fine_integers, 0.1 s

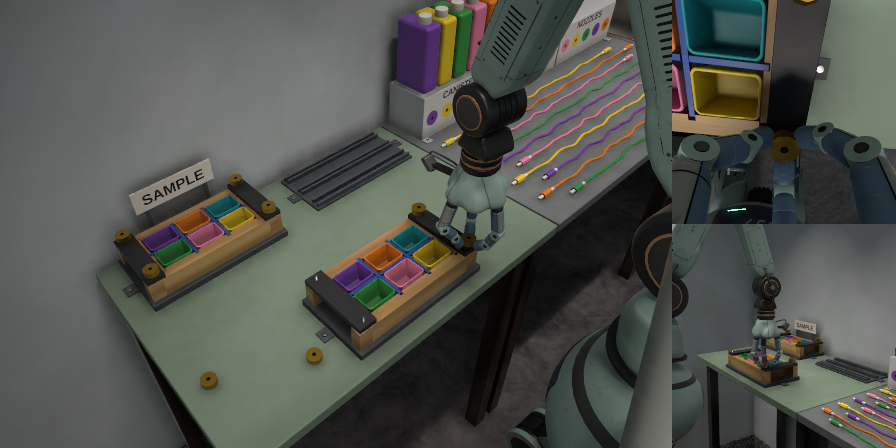R 282 -37 860, 0 0 -100, -41 -91 0, 18, tips 0 -17 145, 15 9 145, -14 8 146. Base. Camera -93 534 1496, 59 -46 -67, -65 -76 -5
28213,-3682,86003,30695,-6504,-66,1805,0,-1734,14501,1521,902,14535,-1378,824,14552,0,0,0

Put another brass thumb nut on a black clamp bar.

28322,-3606,85902,28279,-13618,-79,2063,0,999,12764,-1865,-1093,11748,2002,-1202,11584,4,-1,0
